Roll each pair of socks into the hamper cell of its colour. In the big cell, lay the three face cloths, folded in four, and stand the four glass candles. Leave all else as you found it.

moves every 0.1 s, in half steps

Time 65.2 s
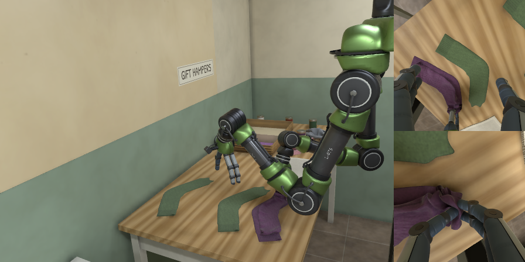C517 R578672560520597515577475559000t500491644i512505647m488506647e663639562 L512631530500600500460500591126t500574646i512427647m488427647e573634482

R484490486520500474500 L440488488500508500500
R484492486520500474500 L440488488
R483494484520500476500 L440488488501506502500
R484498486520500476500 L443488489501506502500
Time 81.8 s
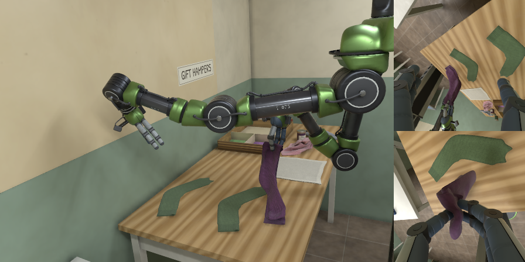C517 R564615548474592472562538568001t500488645i512505647m488506647e641639565 L448590518548588499463521591126t500575645i512426646m488426646e510560485

R495438505483496515500
R497462503
R501482502495498504500
hold
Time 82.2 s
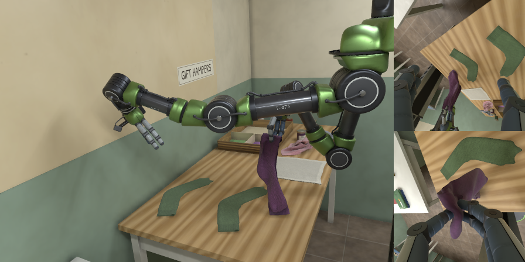C517 R563607549469588465558547566001t500487645i512505647m488505646e637638567 L448590518548588499463521591126t500575645i512426646m488426646e510560485

hold
hold
hold
hold
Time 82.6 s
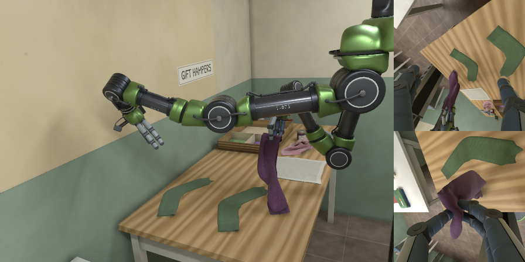C517 R563607549469588464558547566001t500487645i512505647m488505646e637638567 L448590518548588499463521591126t500575645i512426646m488426646e510560485

hold
hold
hold
hold
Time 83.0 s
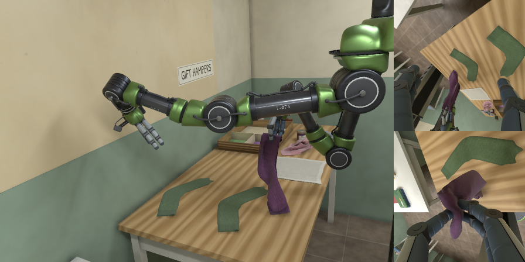C517 R563607549469588464558547566001t500487645i512505647m488505646e637638567 L448590518548588499463521591126t500575645i512426646m488426646e510560485

hold
hold
hold
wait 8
R502494499 L504494501
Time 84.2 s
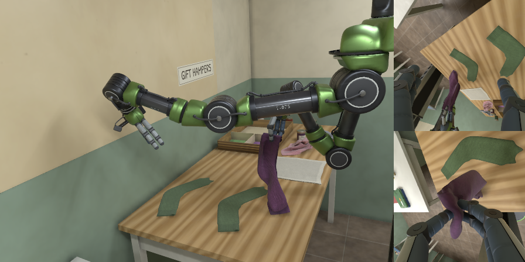C517 R563607549469588464558547566001t500487645i512505647m488505646e637638567 L448590518548588499463521591126t500575645i512426646m488426646e510560485

R502482499e498482501 L504482501e499476502
R502464499e498464501 L504462501e499458502
R502444501e494448502 L504444501e499440502
R504432501e488440503 L506432498e499432502
